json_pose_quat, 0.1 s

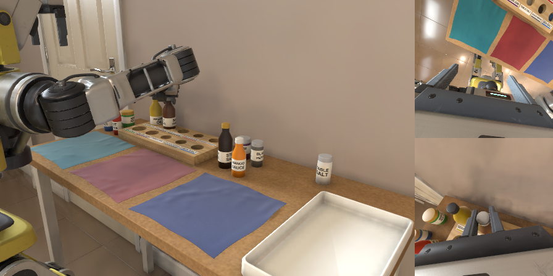R 661 -12 136, 72 25 -64, 33 -95 0, 24. L 260 103 375, 0 0 -100, 0 -100 0, 110. Base. Camera -367 -769 426, 82 47 -33, 50 -87 0
{"right": {"position": [0.661, -0.012, 0.136], "rotation": [0.071, -0.894, -0.149, -0.417], "gripper": 0.024}, "left": {"position": [0.260, 0.103, 0.375], "rotation": [0.001, 1.000, 0.001, 0.000], "gripper": 0.110}, "base": [0.000, 0.000, 0.000]}

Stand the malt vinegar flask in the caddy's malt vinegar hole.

{"right": {"position": [0.660, -0.013, 0.130], "gripper": 0.000}, "left": {"position": [0.260, 0.102, 0.375]}}
